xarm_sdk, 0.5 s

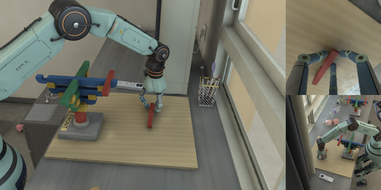R 563 144 838, 1 0 -100, 92 -39 1, 37, tips 0 -27 147, 23 13 146, -23 13 146. Base. Camera 253 -696 1466, 25 80 -54, 96 -28 3
arm.set_servo_cartesian([562.6, 144.1, 837.8, 179.7, -0.4, 67.3])
arm.set_gripper_position(220)
arm.move_thumb(0.0, -26.5, 146.8)
arm.move_index(22.7, 13.3, 146.4)
arm.move_middle(-22.9, 12.9, 146.3)
base.move(0.0, 0.0, 0.0)

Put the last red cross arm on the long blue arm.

arm.set_servo_cartesian([562.5, 144.1, 836.5, 179.6, -0.5, 67.3])
arm.set_gripper_position(90)
arm.move_thumb(0.0, -16.5, 146.9)
arm.move_index(14.6, 8.4, 146.4)
arm.move_middle(-14.8, 8.6, 146.4)
